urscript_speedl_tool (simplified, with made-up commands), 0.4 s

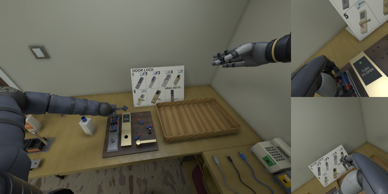R 259 173 398, -78 52 34, 50 19 85, 96, tips 15 -12 123, 21 106 124, 4 106 125, -13 107 122, -28 104 102. L -207 612 482, -1 100 0, 12 0 -99, 13, tips 15 -27 124, 16 -66 125, 6 -44 74, -10 -40 65, -21 -39 59. Camera 1472, 0 67 75, 100 0 0

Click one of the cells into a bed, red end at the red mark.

right: speedl(in_tool([0.000, 0.000, 0.000, 0.00, 0.00, 0.00]), a=5)
right: rq_move(0)
right: set_thumb([0.000, 0.000, 0.000])
right: set_index([0.000, 0.000, 0.000])
right: set_middle([0.000, 0.000, 0.000])
right: set_ring([0.000, 0.000, 0.000])
right: set_little([0.000, 0.000, 0.000])
left: speedl(in_tool([0.000, 0.000, 0.007, 0.00, 0.00, 0.00]), a=5)
left: rq_move(230)
left: set_thumb([-0.002, 0.007, 0.002])
left: set_index([-0.002, -0.008, 0.004])
left: set_middle([0.000, -0.001, 0.005])
left: set_ring([0.000, 0.001, 0.005])
left: set_little([-0.001, 0.000, 0.005])
